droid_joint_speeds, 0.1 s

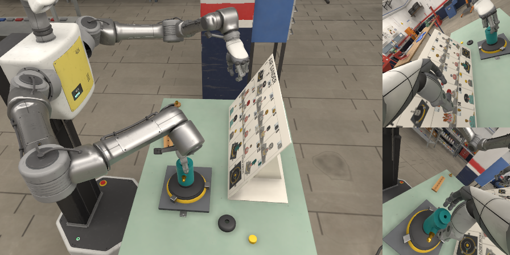R joints 69 71 -66 106 123 -66 -60, 577 -246 154, 0 0 -100, -19 98 0, 63, tips 12 11 134, 27 91 136, 7 90 136, -11 45 62. L joints 66 44 -37 92 79 -79 -5, 731 138 254, 0 0 -100, -54 84 0, 15, tips 16 -29 122, 18 -72 124, 7 -47 80, -11 -44 71. Torso joints 774. Base. Camera 729 -917 910, -13 74 -66, 99 14 -4

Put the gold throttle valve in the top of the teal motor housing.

[0.06, 0.04, 0.06, 0.02, 0.06, -0.09, 0.05, 0.27, 0.000, 0.000, 0.000, -0.002, 0.015, 0.000, 0.000, 0.000, 0.000, 0.000, 0.003, 0.018, 0.00, 0.00, 0.00, -0.01, 0.00, 0.00, 0.00, 0.86, 0.000, 0.000, 0.000, 0.000, 0.000, 0.000, 0.000, 0.000, 0.000, 0.000, 0.000, 0.000, 0.000, 0.000, 0.000, 0.00]
